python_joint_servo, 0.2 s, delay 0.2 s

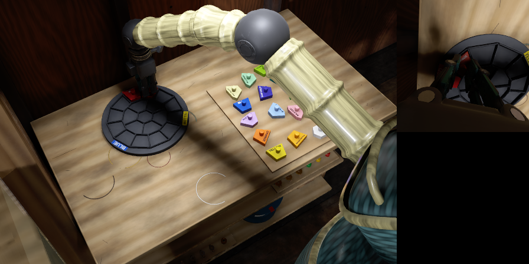R joints 120 -8 6 63 -2 -57 108, 950 -74 54, 0 0 -100, -99 14 0, 22. Torso joints 446. Base. Camera 37 391 1188, 47 -34 -81, -63 -78 -4
arm.servo_j([2.094, -0.132, 0.106, 1.095, -0.034, -0.997, 1.892])
arm.gripper.move(0.022)
torso.move(0.446)
base.move(0.000, 0.000, 0.000)

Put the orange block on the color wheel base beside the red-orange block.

arm.servo_j([2.208, -0.109, 0.117, 1.239, -0.039, -0.966, 1.861])
arm.gripper.move(0.028)
torso.move(0.447)
